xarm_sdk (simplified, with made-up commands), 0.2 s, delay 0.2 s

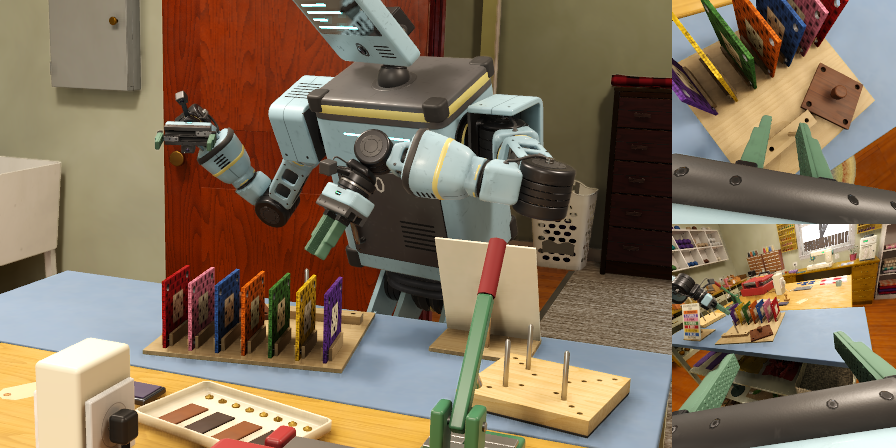R 257 -479 260, 77 61 -17, 63 -78 1, 110. L 509 118 146, 49 -26 -83, -42 -91 3, 29. Base. Camera 1864 1159 548, -79 -58 -20, -60 80 2
right.set_servo_cartesian([257.4, -479.2, 260.1, 175.9, -80.4, 42.7])
right.set_gripper_position(850)
left.set_servo_cartesian([508.7, 117.8, 146.2, 177.6, -33.6, -23.4])
left.set_gripper_position(227)
base.move(0.0, 0.0, 0.0)

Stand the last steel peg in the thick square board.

right.set_servo_cartesian([257.4, -479.2, 260.5, 175.7, -80.4, 43.0])
left.set_servo_cartesian([498.6, 87.7, 134.8, 180.6, -34.2, -24.0])
base.move(-0.1, 0.0, 0.0)
